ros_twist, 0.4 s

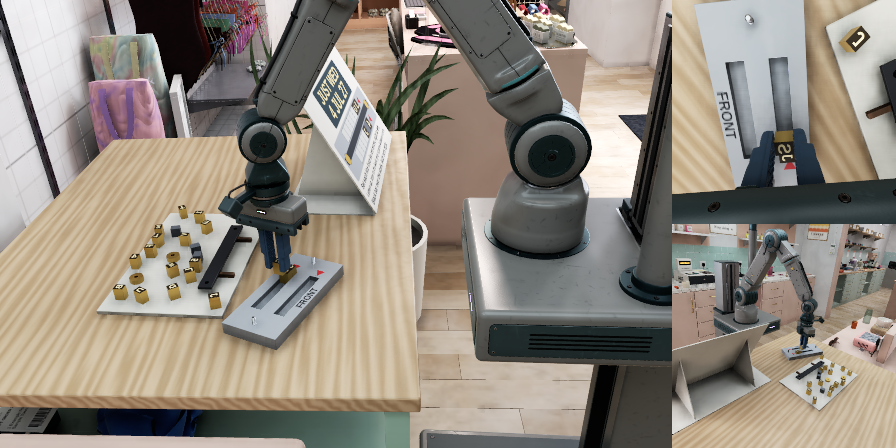R 483 61 66, 0 0 -100, 93 -37 0, 17. Base. Camera 253 916 629, 13 -86 -49, -99 -11 -6

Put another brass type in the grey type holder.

twist: {linear: {x: 0.001, y: -0.001, z: -0.012}, angular: {x: 0.00, y: 0.00, z: 0.00}}
gripper: {position: 0.010}
cmd_vel: {linear: {x: 0.000, y: 0.000}, angular: {z: 0.000}}
